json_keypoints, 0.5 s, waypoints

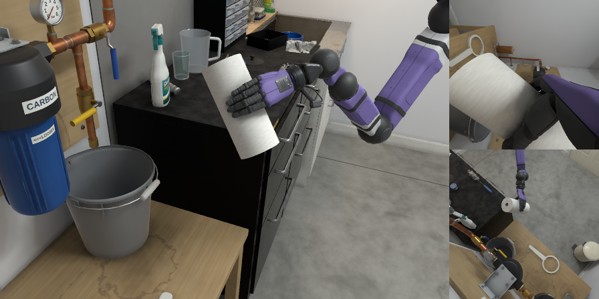R 465 445 1115, 82 5 -57, 8 98 20, 93, tips 16 -15 120, 21 106 117, 4 105 123, -12 107 119, -28 104 97. Base. Camera 212 1268 1535, 29 -79 -54, -93 -36 4
{"arm": {"points": [366.1, 439.2, 1183.2, 460.1, 389.8, 1103.7, 469.0, 500.3, 1126.1], "thumb": [16.2, -14.7, 120.2], "index": [21.3, 105.9, 117.2], "middle": [4.4, 104.9, 122.7], "ring": [-12.2, 107.3, 118.6], "little": [-28.2, 103.5, 97.1]}, "base": [0.0, 0.0, 0.000]}

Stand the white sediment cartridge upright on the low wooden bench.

{"arm": {"points": [365.8, 439.0, 1130.5, 460.0, 391.1, 1051.3, 468.6, 499.1, 1073.2], "thumb": [9.2, 0.9, 121.3], "index": [22.3, 93.9, 121.2], "middle": [4.4, 93.9, 124.7], "ring": [-11.8, 100.1, 121.2]}, "base": [0.0, -0.1, 0.000]}
